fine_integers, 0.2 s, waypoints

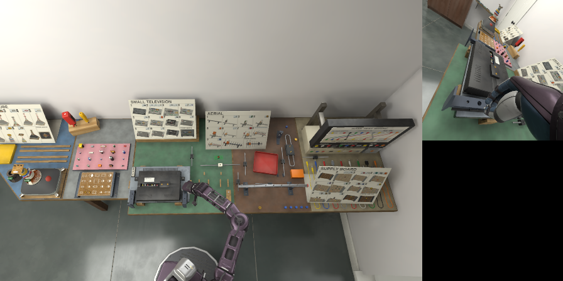R 493 148 909, -1 -1 -100, 17 98 -1, 1, tips 13 32 104, 20 48 105, 5 44 105, -8 34 52, -18 33 48. Base. Camera 141 -98 2472, 41 13 -90, 33 -95 1
49266,14819,90900,-2739,-31208,108,111,1287,3228,10410,1987,4778,10523,544,4422,10513,-808,3375,5221,-1826,3308,4754,0,0,0

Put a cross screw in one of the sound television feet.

48969,17016,88096,-2674,-31244,26,5,1288,3530,10310,1911,4461,10419,537,4277,10452,-812,3378,5207,-1771,3308,4705,-5,8,0
